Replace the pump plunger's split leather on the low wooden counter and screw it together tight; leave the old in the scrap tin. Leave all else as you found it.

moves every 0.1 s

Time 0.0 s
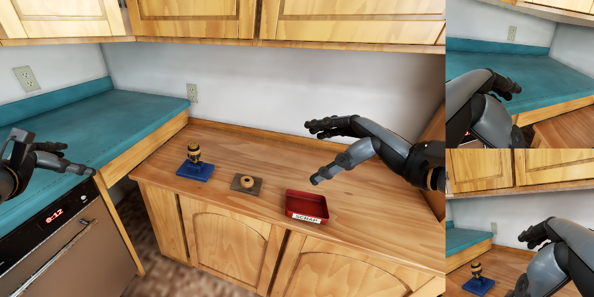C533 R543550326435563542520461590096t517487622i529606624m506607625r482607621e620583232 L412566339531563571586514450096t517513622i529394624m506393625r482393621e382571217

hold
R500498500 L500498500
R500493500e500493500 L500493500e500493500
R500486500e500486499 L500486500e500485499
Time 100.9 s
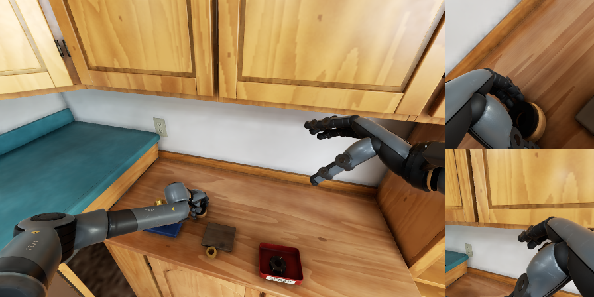C533 R543550326435563542520461590096t517487622i529606623m506607625r482607621e620583232 L473675392500600501457501410062t517493624i527414625m506415625r487460567e411590305

L500501500t500496500i500504500m500505500
Lt500496500i500504500m500505500
Lt500496500i500505500m500505500
Lt500496500i500505500m500505500
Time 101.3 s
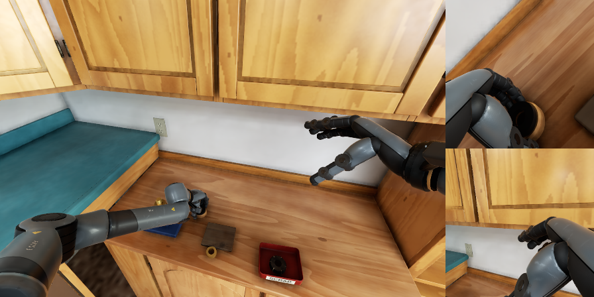C533 R543550326435563542520461590096t517487622i529606623m506607625r482607621e620583232 L473675392500600501457501410055t517490624i527418625m506420625r487460567e411590305

Lt500496500i500505500m500505500
Lt500499500i500501500m500501500
Lt501494499i500502499m500502499r500500499
Lt501489499i500504499m500504498r500500497
Lt501486498i500506499m500506498
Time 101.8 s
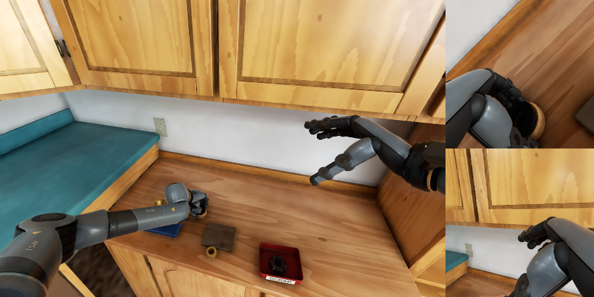C533 R543550326435563542520461590096t517487622i529606623m506607625r482607621e620583232 L473675392500600501457501410050t517488623i527421624m506423624r487460566e411590305

Lt501487499r500500497
Lt501486499i499508500m500507499r500500497
Lr500500497
Lm500507499r500500497
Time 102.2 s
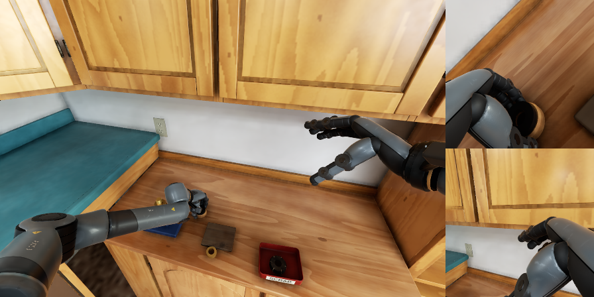C533 R543550326435563542520461590096t517487622i529606623m506607625r482607621e620583232 L473675392500600501457501410047t517487623i526422625m506424624r487460561e412590305

Lr500500497
L500499500
L500496500r500499498
L500488500
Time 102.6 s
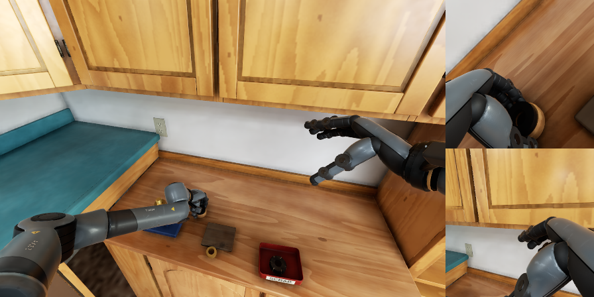C533 R543550326435563542520461590096t517487622i529606623m506607625r482607621e620583232 L473675392500600501457501410047t517487624i526422625m506424624r487460559e411590305

L500478500
L499470499r500499499
L497465499e486478501
L494464498e485475501
